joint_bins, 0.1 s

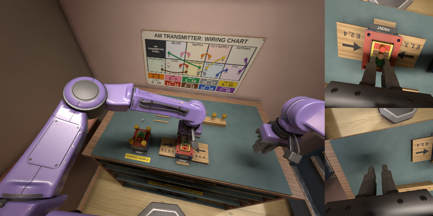R joints 153 90 36 131 -44 -119 87, 370 -340 202, 0 0 -100, 10 100 0, 17. L joints 106 1 66 88 -49 -80 97, 436 -80 102, 0 0 -100, 10 100 0, 17. Torso joints 763. Base. Head 5 48. Camera 129 7 662, 67 6 -74, 9 -100 0

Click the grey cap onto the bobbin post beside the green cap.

128 128 128 128 128 128 128 46 131 129 130 129 131 126 129 70 128 128 128 128 128 128
